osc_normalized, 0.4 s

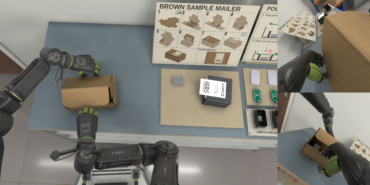R 370 27 110, 34 9 -94, 94 3 35, 39, tips 15 21 124, 21 73 126, 4 76 126, -13 73 122, -27 75 109. L 586 22 69, 0 0 -100, -14 99 0, 26, tips 15 -26 125, 21 -68 125, 4 -67 125, -12 -68 121, -27 -70 109. Base. Camera 187 -185 1014, 31 -1 -95, -4 -100 0

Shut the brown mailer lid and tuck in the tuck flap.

[-0.062, -0.022, 0.358, -0.011, -0.006, -0.002, 0.22, 0.000, 0.000, 0.000, 0.000, 0.000, 0.000, 0.003, -0.017, 0.000, 0.000, 0.000, 0.000, 0.000, 0.000, 0.000, -0.002, 0.002, 0.001, 0.000, 0.000, 0.000, 0.46, -0.002, -0.004, -0.007, 0.000, 0.000, 0.000, 0.000, 0.000, 0.000, 0.000, 0.000, 0.000, 0.000, 0.000, 0.000, 0.000, 0.000, 0.000]
